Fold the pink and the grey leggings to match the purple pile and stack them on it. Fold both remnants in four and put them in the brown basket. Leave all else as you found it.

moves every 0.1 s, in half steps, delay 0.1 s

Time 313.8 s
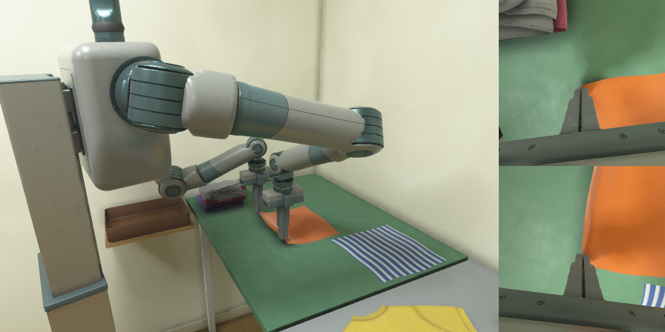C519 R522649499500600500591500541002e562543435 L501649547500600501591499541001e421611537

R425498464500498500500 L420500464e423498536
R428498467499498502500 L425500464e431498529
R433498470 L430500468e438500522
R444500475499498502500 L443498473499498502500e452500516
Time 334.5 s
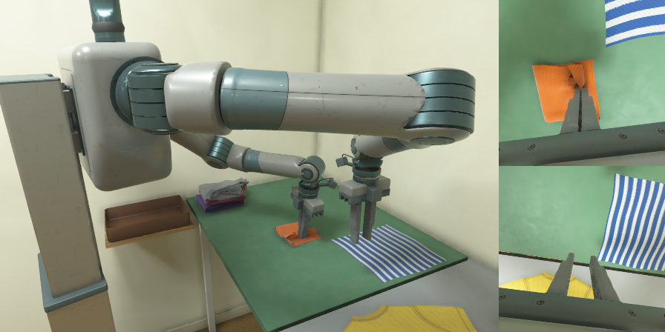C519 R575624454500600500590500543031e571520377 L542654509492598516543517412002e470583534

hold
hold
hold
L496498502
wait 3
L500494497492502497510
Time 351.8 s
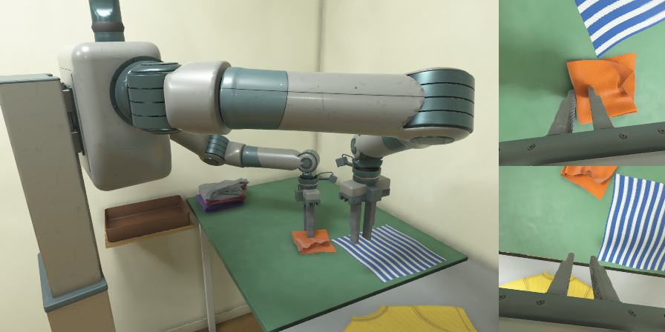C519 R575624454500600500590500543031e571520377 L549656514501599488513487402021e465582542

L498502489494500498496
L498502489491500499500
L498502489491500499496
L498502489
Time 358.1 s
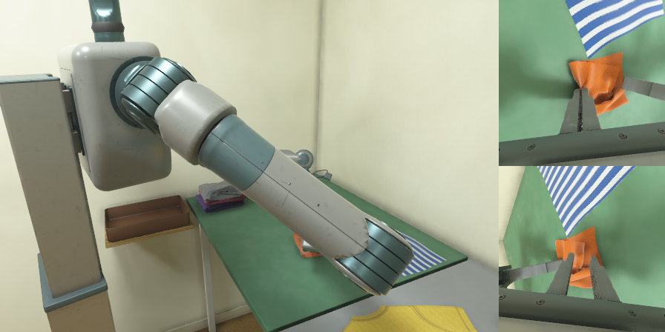C519 R554650490521576562475565428031e551575368 L549655511506590456511456411003e461585544

R502506514481498506500 L497496500490500498500
R504502515 L497496500
R505502518 L497496500496500499500
R505500521
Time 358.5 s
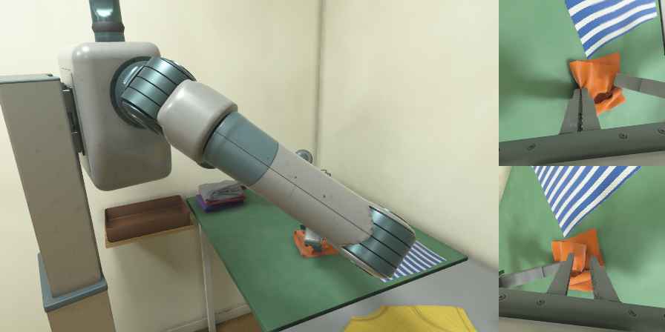C519 R555651492518581556474559423031e554573374 L549654511506588452511452413003e460586544

R506500523
R508498527
R507498529
R504498522
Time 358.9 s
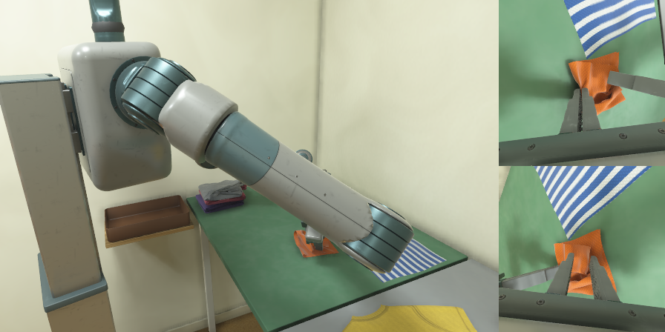C519 R556651496518581555474558423031e555574378 L549654511506588452511452413003e460586544

hold
hold
hold
hold
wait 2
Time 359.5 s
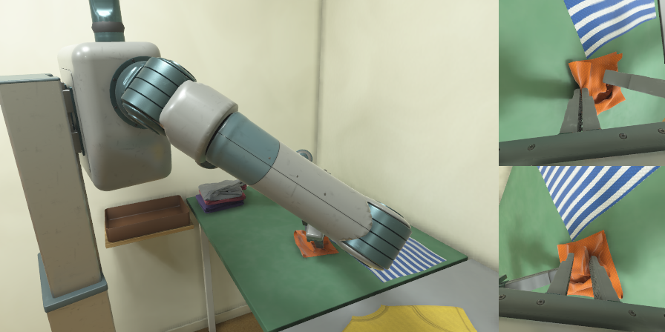C519 R557651498518581555474558423031e555574379 L549654511506588452511452413003e460586544

R497498500497500500494
R496498499497502500489
R496498499
R494500498498500499494
R495500497498500499500
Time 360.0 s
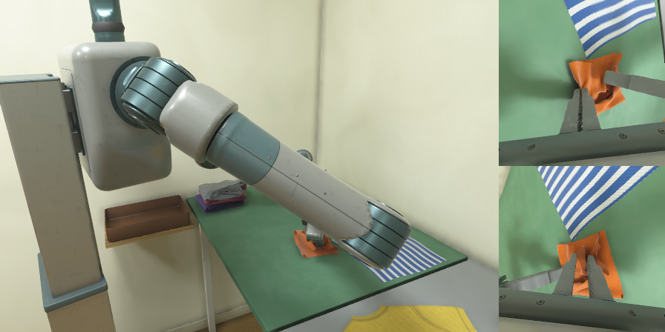C519 R557652498518582554473557422014e555574380 L549654511506588452511452413003e460586544

R496502495498500499493
R494504491500500500493
R494506488500500500495e501498496
hold
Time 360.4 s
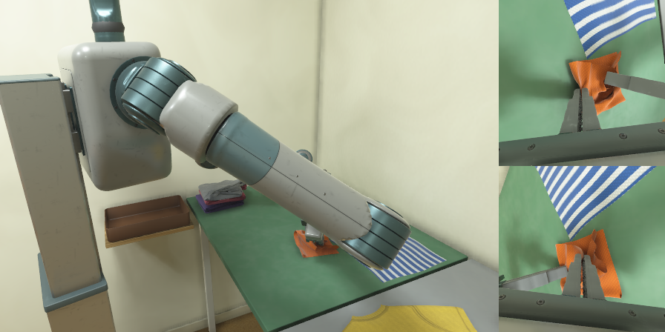C519 R556652497519582554474557422002e554574379 L549654511506588452511452413003e460586544

R496502495
hold
hold
hold
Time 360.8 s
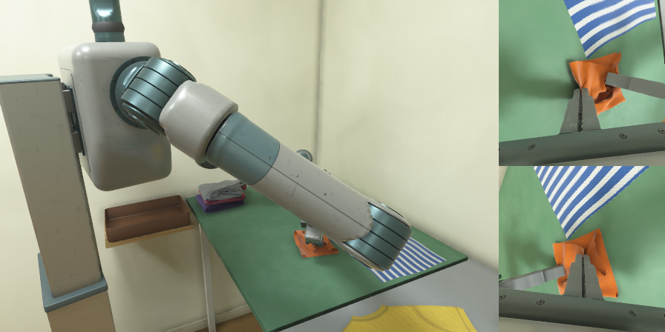C519 R556653496518582554474557422002e555574379 L549654511506588452511452413003e460586544

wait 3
R500498497503500500500
R499496494504500501500
R501494491509498501500
R502492490510498502500
R504492488513498502500
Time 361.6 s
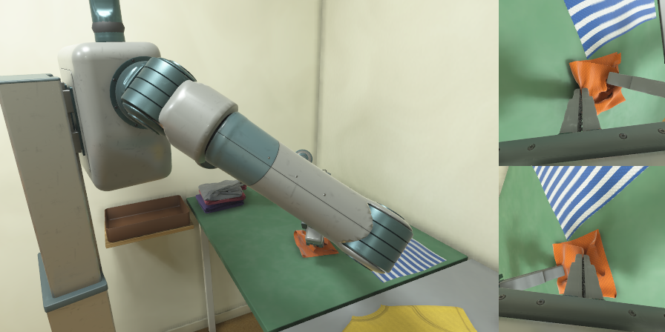C519 R556653495518580557474559424002e554574376 L549654511506588452511452413003e460586544

R501492488513498502500
R501492488513498502500
R501492488510498502500
R502492490510498502500
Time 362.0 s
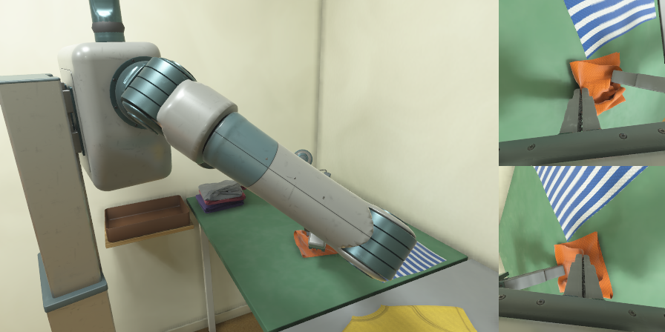C519 R557652493516577562474564428002e553573370 L549654511506588452511452413003e460586544

R504494488510498502500
R502494487510498502500
R502494487
R503494485508498503500
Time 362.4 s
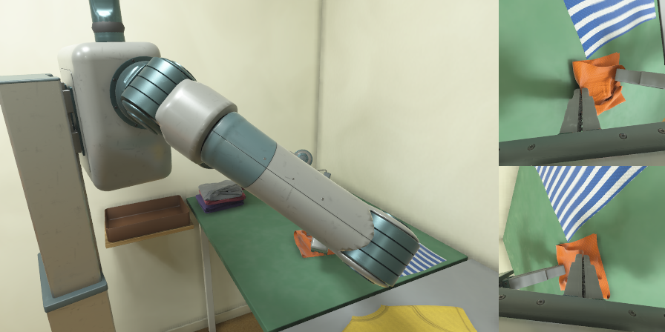C519 R558651491514574566473567431002e552572366 L549654511506588452511452413003e460586544

R505494486
R505496486508498503500
R505494486
R504496483506500502500
